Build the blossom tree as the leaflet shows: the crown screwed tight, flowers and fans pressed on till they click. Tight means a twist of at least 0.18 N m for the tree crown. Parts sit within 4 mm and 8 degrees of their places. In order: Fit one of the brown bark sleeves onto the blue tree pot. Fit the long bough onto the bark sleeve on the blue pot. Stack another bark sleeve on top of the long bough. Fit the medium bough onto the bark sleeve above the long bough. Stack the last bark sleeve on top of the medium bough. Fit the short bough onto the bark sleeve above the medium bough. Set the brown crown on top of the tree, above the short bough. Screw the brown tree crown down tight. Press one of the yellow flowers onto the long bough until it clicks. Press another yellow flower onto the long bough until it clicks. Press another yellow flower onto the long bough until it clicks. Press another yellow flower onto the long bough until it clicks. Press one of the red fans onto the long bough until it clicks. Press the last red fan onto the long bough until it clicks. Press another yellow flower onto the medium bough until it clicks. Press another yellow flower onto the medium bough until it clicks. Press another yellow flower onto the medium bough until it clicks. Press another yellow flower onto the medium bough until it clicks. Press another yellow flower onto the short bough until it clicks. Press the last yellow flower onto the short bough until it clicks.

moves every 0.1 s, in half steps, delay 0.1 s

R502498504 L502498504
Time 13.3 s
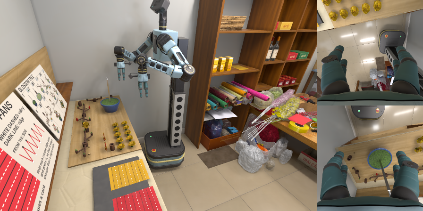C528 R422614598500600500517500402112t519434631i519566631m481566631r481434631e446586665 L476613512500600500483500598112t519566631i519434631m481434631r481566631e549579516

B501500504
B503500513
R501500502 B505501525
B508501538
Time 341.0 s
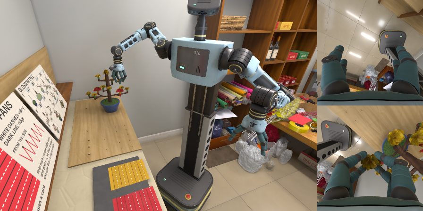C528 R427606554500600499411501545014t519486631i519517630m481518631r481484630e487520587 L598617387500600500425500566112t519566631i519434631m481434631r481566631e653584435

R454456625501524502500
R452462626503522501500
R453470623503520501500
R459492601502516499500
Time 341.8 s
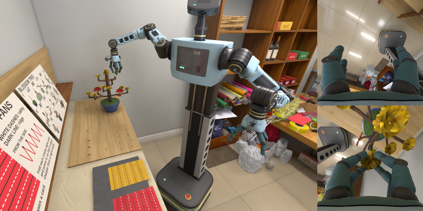C528 R414600588501600499422502563014t519486631i519517630m481518631r481484630e487522588 L598617387500600500425500566112t519566631i519434631m481434631r481566631e653584435

hold
hold
R502498499501500502500
hold
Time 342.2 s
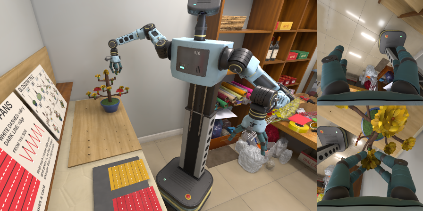C528 R414600588501600499422501563014t519486631i519517630m481518631r481484630e486523588 L598617387500600500425500566112t519566631i519434631m481434631r481566631e653584435

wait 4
R501500497
Ri501484493m501482493r501516493
Ri501484493m501482493r501516493
Ri501484493m501482493r501516493
Ri501484493m501482493r501516493
Rt499511495i501484493m501482493r501516493
Ri501484493m501482493r501516493
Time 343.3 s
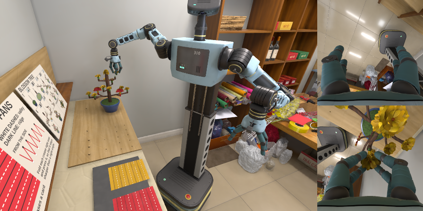C528 R414600587500600500422500563014t519486631i519517630m481518631r481484630e487522588 L598617387500600500425500566112t519566631i519434631m481434631r481566631e653584435

R501498497t499511496i501484493m501482493r501516494
R499498494i501484493m501482493r501515493
R498498490i501484493m501482493r501516493
R497498488i501484494m501482493r501516494
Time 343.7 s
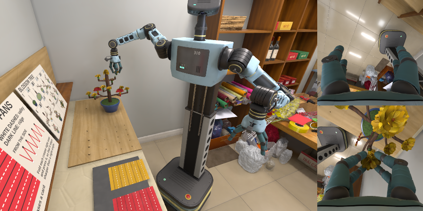C528 R414600587500600500422500563014t519486631i519517630m481518631r481484630e486522588 L598617387500600500425500566112t519566631i519434631m481434631r481566631e653584435

R495498489i502484494m502482493r502516494
R495498489i502484493m502482493r502516494
R495498489i502484493m502482493r502516494
R495498489i502484493m502482493r502516493
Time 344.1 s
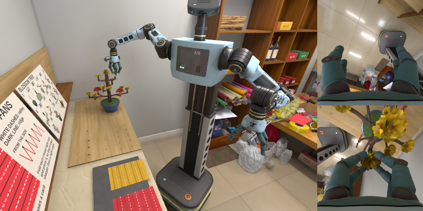C528 R413600585500600500422500563014t519486631i519517630m481518631r481484630e486522587 L598617387500600500425500566112t519566631i519434631m481434631r481566631e653584435

R495498489i502484493m502482493r502516493
R495502489i502484493m502482493r502516493
R498506490i502484494m502482493r502516494
R499510494i502484494m502482493r502516494
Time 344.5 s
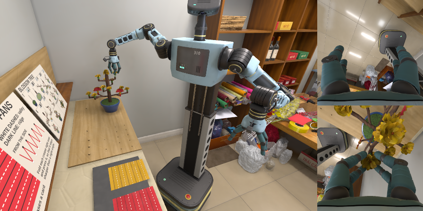C528 R412600584500600500422500563014t519486631i519517630m481518631r481484630e485523587 L598617387500600500425500566112t519566631i519434631m481434631r481566631e653584435

R501512497i502484493m502482493r502516493
R502512499i502484493m502482493r502516493
R502512499i502484493m502482493r502516493
R502512499i502484493m502482493r502516493
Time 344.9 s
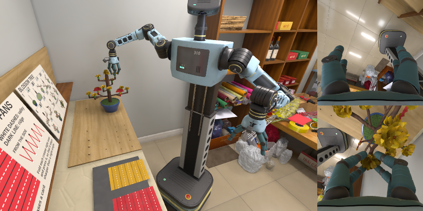C528 R411602583500600500422500563014t519486631i519517630m481518631r481484630e484523587 L598617387500600500425500566112t519566631i519434631m481434631r481566631e653584435

R502510499i502484493m502482493r502516493
Ri502484493m502482493r502516493
Ri502484493m502482493r502516493
R502498499i502484493m502482493r502515494
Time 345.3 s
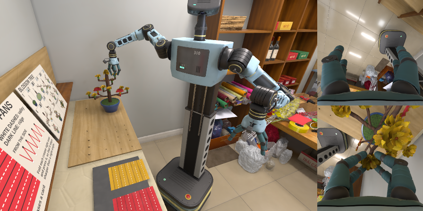C528 R411604583500600500422500563014t519486631i519517630m481518631r481484630e483524587 L598617387500600500425500566112t519566631i519434631m481434631r481566631e653584435

Ri502484493m502482493r502515494
Ri502484493m502482493r502515494
Ri502484494m502482494r502516494
Ri502484494m502482494r502516494
Ri502484493m502482493r502516493
R503500501t499509497i502487495m502486495r502513495
Rt500503499i501495498m501494498r501505498
Rt500499500i500501500m500501500r500499500
Rt500497500i500503500m500503500r500497500
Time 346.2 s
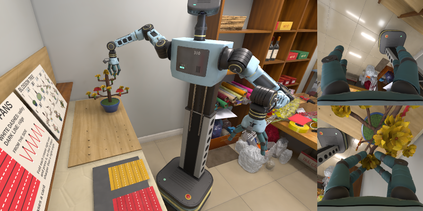C528 R411604583500600500422500563016t519486631i519518630m481519631r481483630e483524587 L598617387500600500425500566112t519566631i519434631m481434631r481566631e653584435

Rt500495500i500504500m500505500r500495500
Rt499484500i500514500m500513500r500486500
Rt499483499i500516500m500513499r500488500
R502498499t499490500i500510501m500507500r500492501
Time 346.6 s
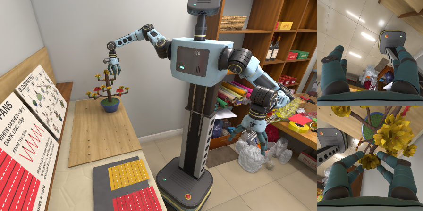C528 R411604583500600500422500563035t519475631i519526631m481527631r481475631e483524587 L598617387500600500425500566112t519566631i519434631m481434631r481566631e653584435

Rt500498500i500501500m500501500r500498500
hold
hold
Ri500499500
R502498499
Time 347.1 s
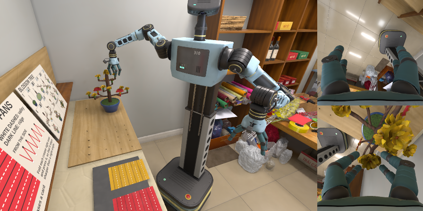C528 R411604583500600500422500563045t519470631i519530631m481530631r481470631e484524587 L598617387500600500425500566112t519566631i519434631m481434631r481566631e653584435

R502488499
R502474499
R503454503
R509442511
R523454538
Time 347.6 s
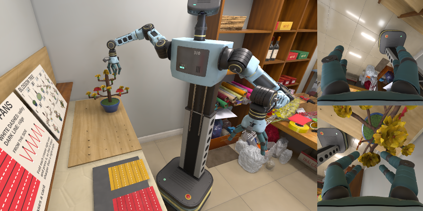C528 R411600583500600500422500563045t519470631i519530631m481530631r481470631e484523587 L598617387500600500425500566112t519566631i519434631m481434631r481566631e653584435

R541478569
R554504592
R560522602
R560532602
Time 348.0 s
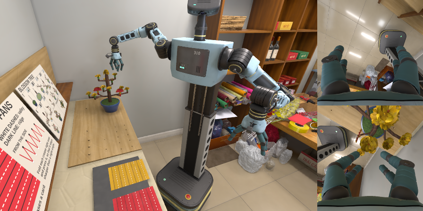C528 R417595592500600500422500563045t519470631i519530631m481530631r481470631e491521588 L598617387500600500425500566112t519566631i519434631m481434631r481566631e653584435

R559538599
R550536585
R540530567
R526518543
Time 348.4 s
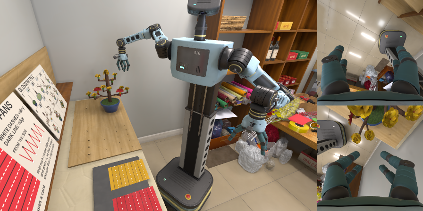C528 R426601609500600499422501563045t519470631i519530631m481530631r481470631e497523591 L598617387500600500425500566112t519566631i519434631m481434631r481566631e653584435

hold
hold
R502500499
R501500497
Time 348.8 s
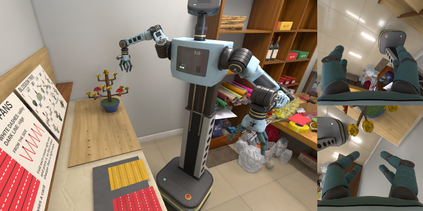C528 R430603614500600499422500563045t519470631i519530631m481530631r481470631e498525592 L598617387500600500425500566112t519566631i519434631m481434631r481566631e653584435

hold
hold
hold
hold
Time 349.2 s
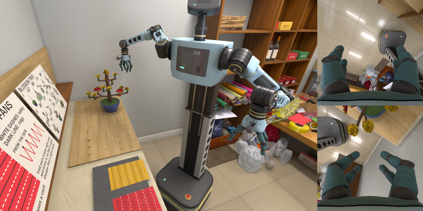C528 R430604614500600500422500563045t519470631i519530631m481530631r481470631e498525592 L598617387500600500425500566112t519566631i519434631m481434631r481566631e653584435

hold
hold
hold
hold
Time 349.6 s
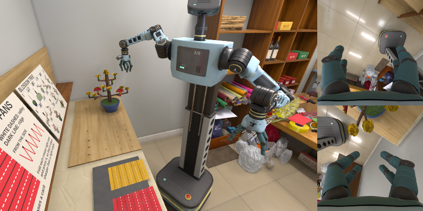C528 R430604614500600500422500563045t519470631i519530631m481530631r481470631e498525592 L598617387500600500425500566112t519566631i519434631m481434631r481566631e653584435

done
